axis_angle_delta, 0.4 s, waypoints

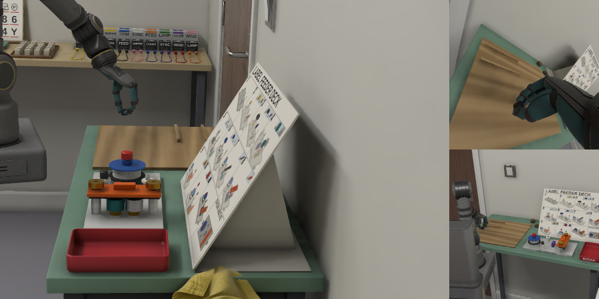R 383 24 76, 0 1 -100, 64 -77 -1, 10, tips 13 28 105, 20 50 105, 6 50 105. Base. Camera -42 -1750 541, 35 89 -29, 93 -35 5

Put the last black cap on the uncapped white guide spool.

position: -0.3 -12.1 1.0; rotation: -0.97 -0.23 -0.10 0.2; gripper: 0.0; thumb: 0.1 1.0 -0.3; index: -0.1 -0.4 -0.2; middle: -0.1 -0.7 -0.2
base: 0.0 0.0 0.0
